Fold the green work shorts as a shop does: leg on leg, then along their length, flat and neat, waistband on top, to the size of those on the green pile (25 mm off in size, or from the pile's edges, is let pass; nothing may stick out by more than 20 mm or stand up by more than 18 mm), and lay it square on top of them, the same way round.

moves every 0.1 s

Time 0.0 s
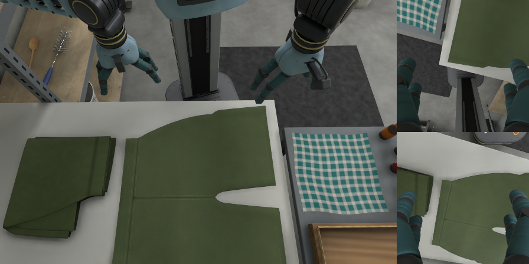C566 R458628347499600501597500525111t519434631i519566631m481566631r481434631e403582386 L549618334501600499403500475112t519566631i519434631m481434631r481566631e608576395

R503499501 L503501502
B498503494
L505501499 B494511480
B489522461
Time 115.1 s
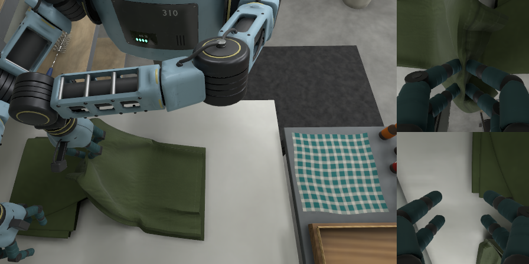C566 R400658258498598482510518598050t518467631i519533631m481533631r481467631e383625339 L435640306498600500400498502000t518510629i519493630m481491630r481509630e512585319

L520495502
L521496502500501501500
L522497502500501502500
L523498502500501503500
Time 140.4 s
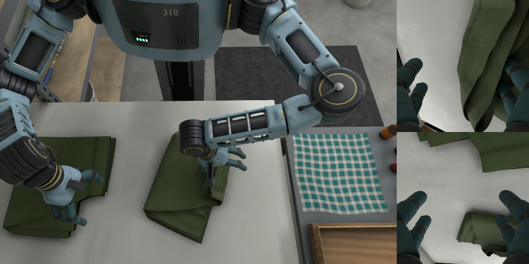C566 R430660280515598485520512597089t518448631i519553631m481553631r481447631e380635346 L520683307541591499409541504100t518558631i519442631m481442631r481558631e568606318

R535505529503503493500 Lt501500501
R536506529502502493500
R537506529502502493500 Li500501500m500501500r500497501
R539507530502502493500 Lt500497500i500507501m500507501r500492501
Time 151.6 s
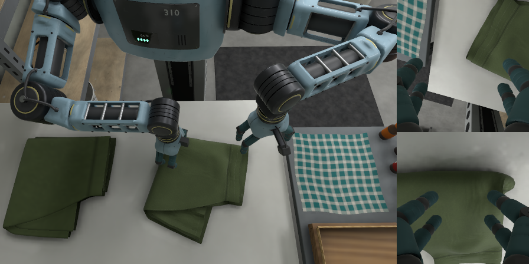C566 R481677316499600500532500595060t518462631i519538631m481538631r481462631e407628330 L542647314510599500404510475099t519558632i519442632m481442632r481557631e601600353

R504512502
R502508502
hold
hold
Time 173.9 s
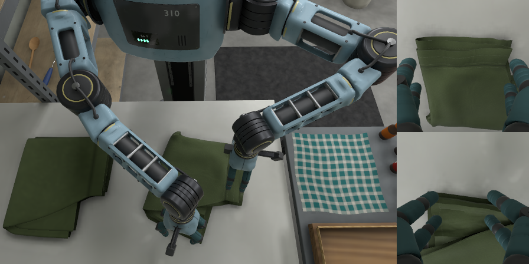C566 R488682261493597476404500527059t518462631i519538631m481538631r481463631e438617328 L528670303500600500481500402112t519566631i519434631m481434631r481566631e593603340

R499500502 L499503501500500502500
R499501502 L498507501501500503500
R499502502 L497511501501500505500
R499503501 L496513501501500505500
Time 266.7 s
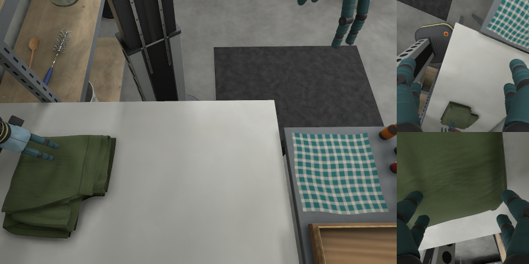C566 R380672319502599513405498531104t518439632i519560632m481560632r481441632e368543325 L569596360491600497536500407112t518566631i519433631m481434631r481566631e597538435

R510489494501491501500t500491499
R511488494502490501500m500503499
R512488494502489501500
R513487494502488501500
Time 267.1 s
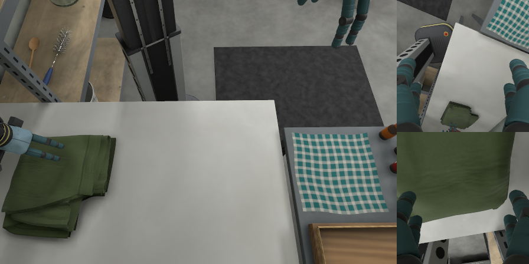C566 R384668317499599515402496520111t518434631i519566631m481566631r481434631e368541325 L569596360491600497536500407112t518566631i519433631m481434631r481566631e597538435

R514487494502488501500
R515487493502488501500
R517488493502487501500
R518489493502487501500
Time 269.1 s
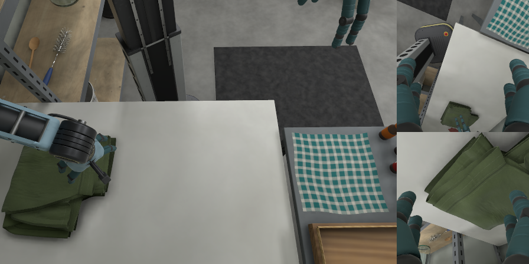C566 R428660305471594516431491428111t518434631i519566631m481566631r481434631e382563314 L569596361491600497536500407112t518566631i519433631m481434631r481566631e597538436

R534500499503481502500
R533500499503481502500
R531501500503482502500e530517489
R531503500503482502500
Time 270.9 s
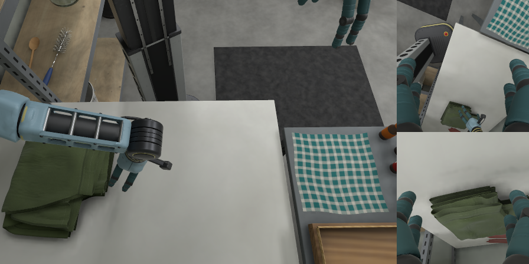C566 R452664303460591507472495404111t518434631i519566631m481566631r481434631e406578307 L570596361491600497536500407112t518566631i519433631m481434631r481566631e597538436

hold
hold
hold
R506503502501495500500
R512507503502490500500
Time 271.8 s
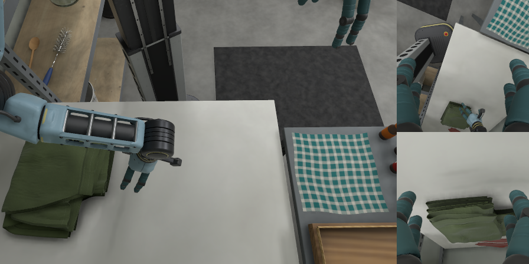C566 R457668303458591504486498401111t518434631i519566631m481566631r481434631e413581307 L570596361491600497536500407112t518566631i519433631m481434631r481566631e597538436

R509515501501492500500
R507515501501493500500
R506516501501494500500
R505516501501494500500
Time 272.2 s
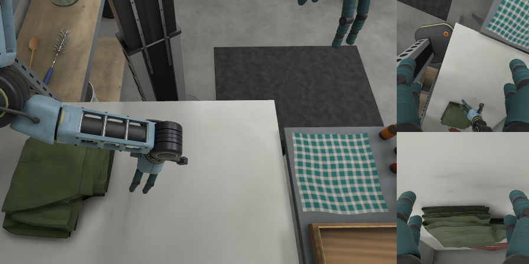C566 R460673303457590502495499400111t518434631i519566631m481566631r481434631e419584307 L570596361491600497536500407112t518566631i519433631m481434631r481566631e597538436

R504515501501495500500
R503514501501495500500
R501509501
hold
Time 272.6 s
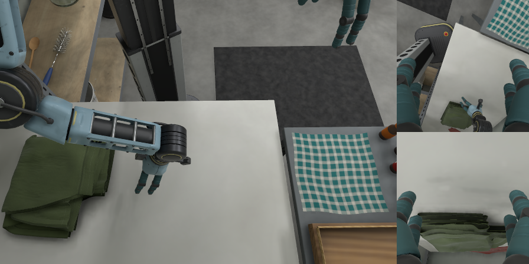C566 R462678303457590501500501400111t518434631i519566631m481566631r481434631e422586309 L570596361491600497536500407112t518566631i519433631m481434631r481566631e597538436

hold
hold
R499495500499500499500
R499490499499500497500
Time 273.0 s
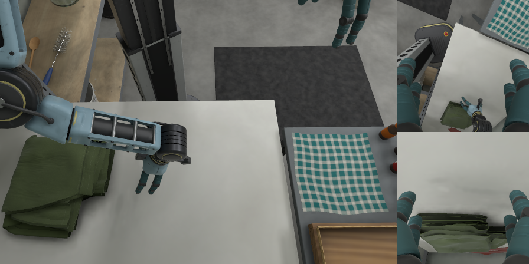C566 R462678303457590500501500400111t518434631i519566631m481566631r481434631e422586309 L570596361491600497536500407112t518566631i519433631m481434631r481566631e597538436

R498485498500500496500
R498483498500500495500
R497480498500500495500
R497478497500500495500
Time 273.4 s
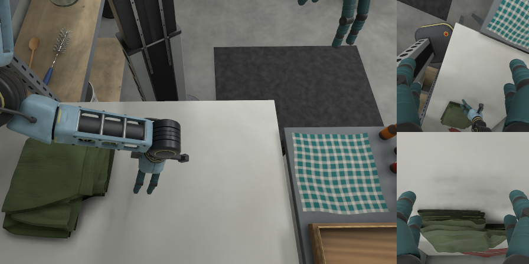C566 R462672303462593499501500400111t518434631i519566631m481566631r481434631e417583307 L570596361491599497536500407112t518566631i519433631m481434631r481566631e597538436

R496476497500500494500
R496475497500500494500
R496473497500500493500
R495472497501500493500
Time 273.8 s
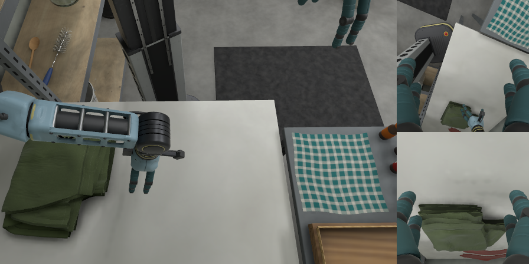C566 R461664301470595499501499400111t518434631i519566631m481566631r481434631e410578305 L570596361491599497536500407112t518566631i519433631m481434631r481566631e597538436

R494471497501500493500
R494471496501500494500
R493471496500500494500
R492471496500500494500
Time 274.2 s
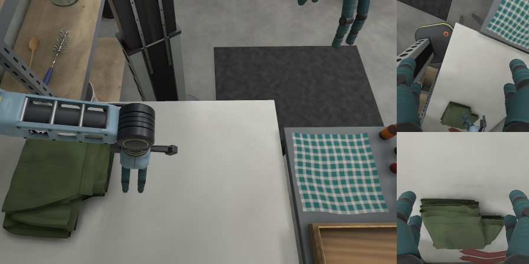C566 R459654300477597499501499400111t518434631i519566631m481566631r481434631e402572304 L570596361491599497536500407112t518566631i519433631m481434631r481566631e597538436

R491471496500500494500
R491472496501500494500
R491473497501500494500
R491474497501500494500
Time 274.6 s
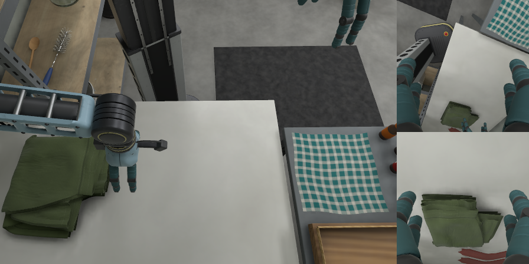C566 R456645299485599499501499400111t518434631i519566631m481566631r481434631e394565305 L570596361491600497536500407112t518566631i519433631m481434631r481566631e597538436

R490476497500501495500
R491477496500501495500
R491479497500500495500
R492481497501500496500
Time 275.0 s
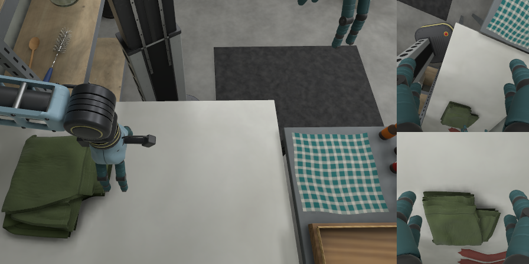C566 R453637297491600499501499400111t518434631i519566631m481566631r481434631e387559307 L569596361491600497536500407112t518566631i519433631m481434631r481566631e597538436

R492483498501500496500
R493486499
R495491500500500498500
hold
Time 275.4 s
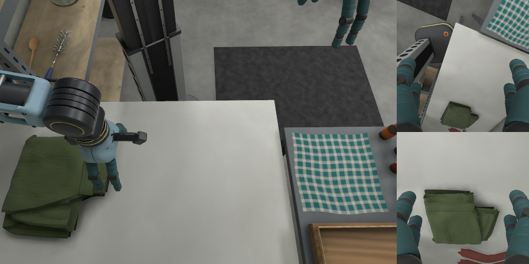C566 R452633297494600500501500400111t518434631i519566631m481566631r481434631e383555309 L569596361491600497536500407112t518566631i519433631m481434631r481566631e597538436

hold
hold
R495501499499503500500
R489503497499507499500
R484505496498510499500
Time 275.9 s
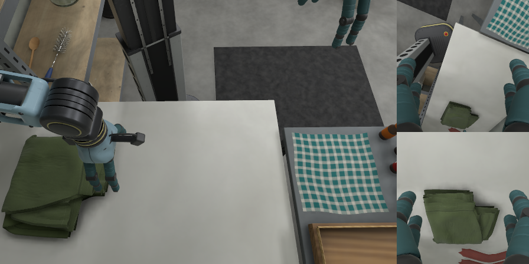C566 R450633296494600499498499400111t518434631i519566631m481566631r481434631e382555310 L570596360491600497536500407112t518566631i519433631m481434631r481566631e597538436

R482506496498511498500
R481506495498512498500
R479507494498514498500
R477508493498515498500
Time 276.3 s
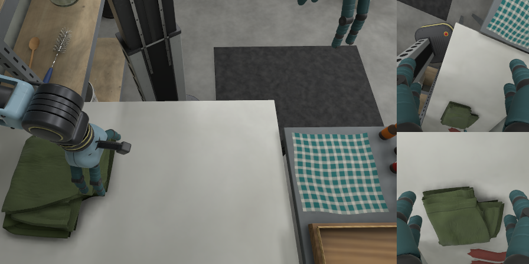C566 R444635295496600498484497401111t518434631i519566631m481566631r481434631e378551313 L569596361491600497536500407112t518566631i519433631m481434631r481566631e597538436

R476509493497516498500
R475509493497517498500
R474510493497518498500
R473511492497519498500
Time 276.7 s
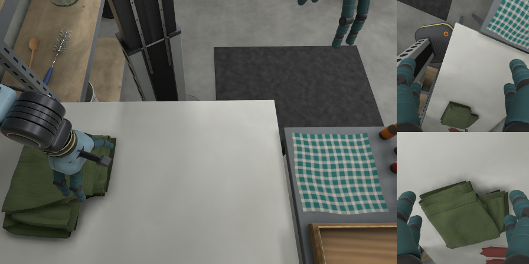C566 R436638292498600495465495407111t518434631i519566631m481566631r481434631e374547317 L569596361491600497536500407112t518566631i519433631m481434631r481566631e597538436

R473512491497519498500
R472512491496520498500
R471513490496520498500
R471514490496521498500
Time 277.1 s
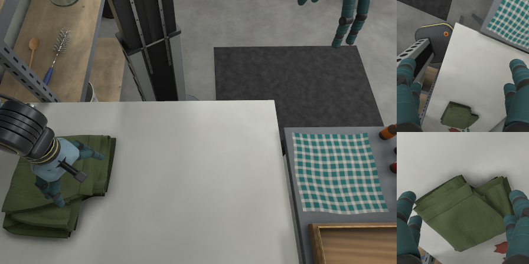C566 R427643289498600492444492418111t518434631i519566631m481566631r481434631e371544320 L569596361491600497536500407112t518566631i519433631m481434631r481566631e597538436

R471514490496521498500
R471515490496522497500
R471515490496522497500
R471515490496522497500
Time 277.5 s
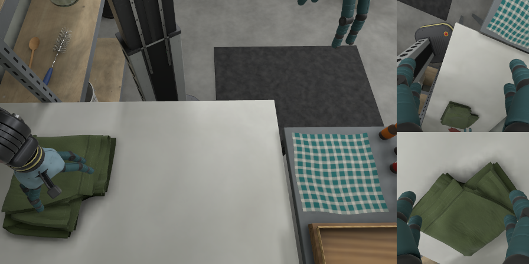C566 R417648286499599488425491435111t518434631i519566631m481566631r481434631e370542322 L569596361491600497536500407112t518566631i519433631m481434631r481566631e597538436

R472515489496522498500
R472516489496522498500
R473516489496521498500
R474516489497520498500
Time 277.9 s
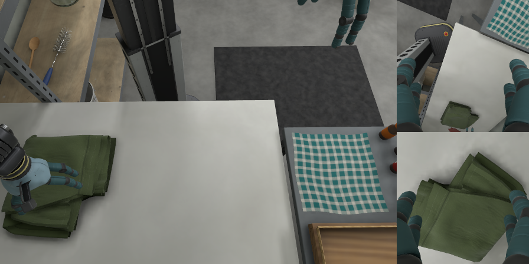C566 R408653282498599484411491456111t518434631i519566631m481566631r481434631e369542323 L569596361491600497536500407112t518566631i519433631m481434631r481566631e597538436

R475516489497519498500
R476517489497519498500
R476517490496519498500
R478516490496518498500
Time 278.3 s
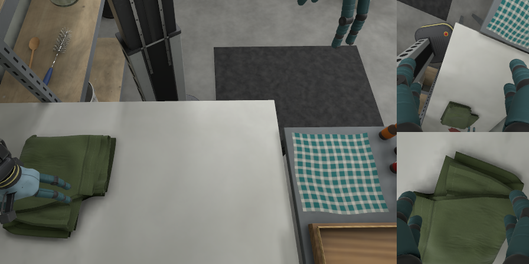C566 R399659278496598482403492478111t518434631i519566631m481566631r481434631e370544322 L569596360491600497536500407112t518566631i519433631m481434631r481566631e597538436

R479516491497517498500
R480515491497516498500
R482515491497516498500
R483513491497515499500
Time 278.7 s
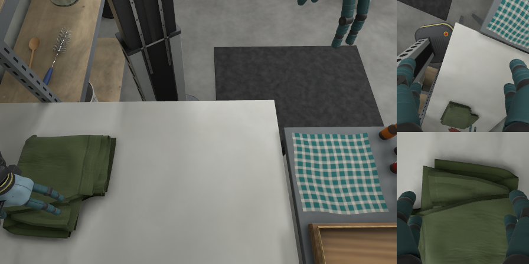C566 R393664276495598479400494495111t518434631i519566631m481566631r481434631e371547321 L569596360491600497536500407112t518566631i519433631m481434631r481566631e597538436

R484513492497514499500
R485512493498513499500
R486512493498511499500
R488510494498510499500
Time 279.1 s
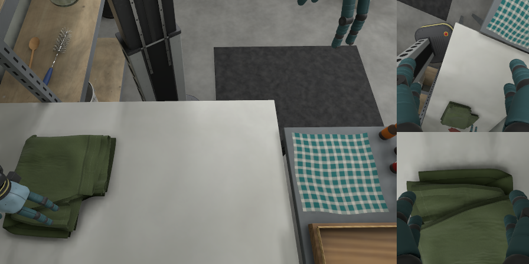C566 R387669272493597478401495513111t518434631i519566631m481566631r481434631e372550320 L569596360491600497536500407112t518566631i519433631m481434631r481566631e597538436

R490509495498509499500
R494506497
R496503499499504500500
hold
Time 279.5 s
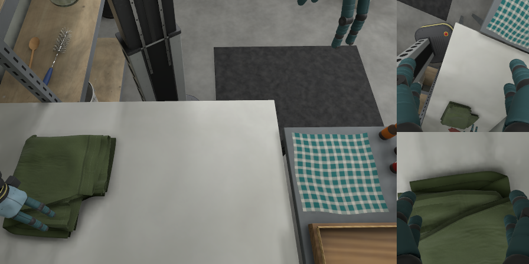C566 R384672271492597477402497521111t518434631i519566631m481566631r481434631e373553319 L569596360491600497536500407112t518566631i519433631m481434631r481566631e597538436

hold
hold
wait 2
R501499501
hold
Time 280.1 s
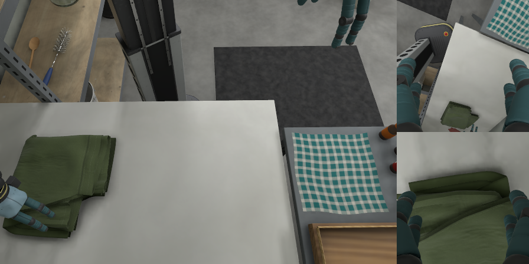C566 R384672271491597477403496522111t518434631i519566631m481566631r481434631e373553319 L569596360491600497536500407112t518566631i519433631m481434631r481566631e597538436

hold
hold
R500501502
R500502502
R500504502
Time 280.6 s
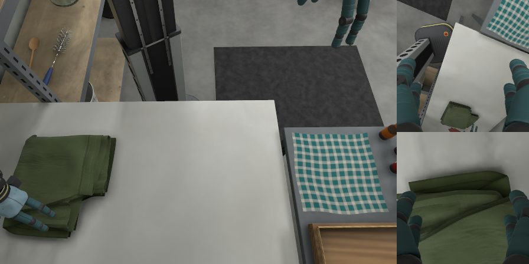C566 R384672271491597477403496522111t518434631i519566631m481566631r481434631e373553319 L569596360491600497536500407112t518566631i519433631m481434631r481566631e597538436

R500506501
R500507501
R500508501
R500508501
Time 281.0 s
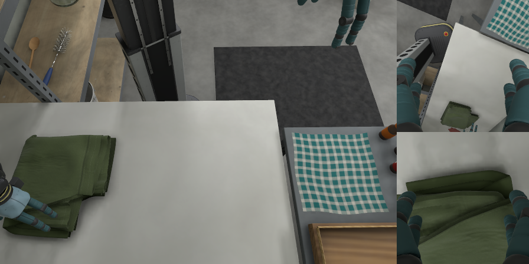C566 R384675271491597477403496522111t518434631i519566631m481566631r481434631e374555319 L569596360491600497536500407112t518566631i519433631m481434631r481566631e597538436

R500508502500499500500
R499507501
R499507501
R500506501
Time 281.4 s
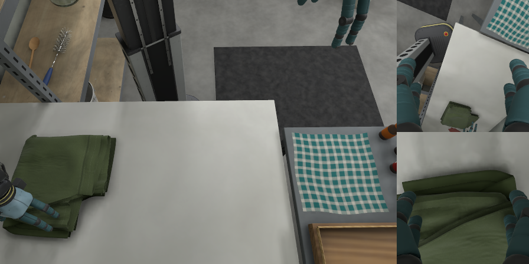C566 R384678271491597477402496521111t518434631i519566631m481566631r481434631e375557318 L569596360491600497536500407112t518566631i519433631m481434631r481566631e597538436

R500505502
hold
R500501501
hold
hold
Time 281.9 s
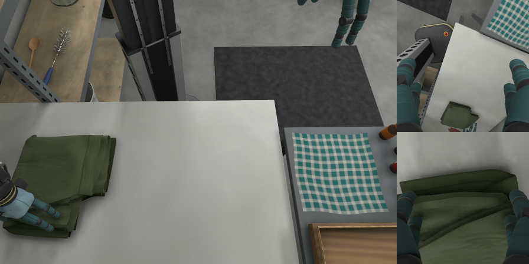C566 R384679271491597477402496521111t518434631i519566631m481566631r481434631e376558318 L569596360491600497536500407112t518566631i519433631m481434631r481566631e597538436

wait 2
R500500501
R500501501
R500502501
R500503501
R500503501
